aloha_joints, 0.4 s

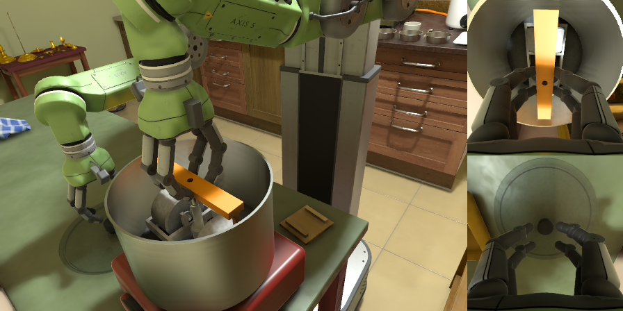R joints 0 19 25 49 142 114 149, 585 -193 80, 0 0 -100, 99 -11 0, 34, tips 18 -25 147, 18 25 146, -18 25 146, -18 -25 146. L joints -12 7 72 30 126 140 131, 564 93 257, 0 0 -100, -99 13 0, 21, tips 18 18 146, 18 -19 146, -18 -19 146, -18 18 146. Torso joints 821. Base. Camera 801 393 535, -63 -56 -54, -61 78 -10
[-0.214, 0.119, 1.262, 0.525, 2.194, 2.451, 2.281, 0.17, 0.018, 0.018, 0.146, 0.018, -0.019, 0.146, -0.018, -0.019, 0.146, -0.018, 0.018, 0.146, -0.008, 0.325, 0.443, 0.860, 2.484, 1.995, 2.597, 0.27, 0.018, -0.025, 0.147, 0.018, 0.025, 0.146, -0.018, 0.025, 0.146, -0.018, -0.025, 0.146, 0.821, 0.000, 0.000, 0.000]

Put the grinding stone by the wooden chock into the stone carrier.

[-0.213, 0.115, 1.246, 0.536, 2.206, 2.434, 2.276, 0.05, 0.018, -0.007, 0.133, 0.018, 0.019, 0.125, -0.018, 0.019, 0.124, -0.018, -0.019, 0.126, -0.008, 0.325, 0.443, 0.860, 2.484, 1.995, 2.597, 0.27, 0.018, -0.025, 0.146, 0.018, 0.025, 0.146, -0.018, 0.025, 0.146, -0.018, -0.025, 0.146, 0.821, 0.000, 0.000, 0.000]
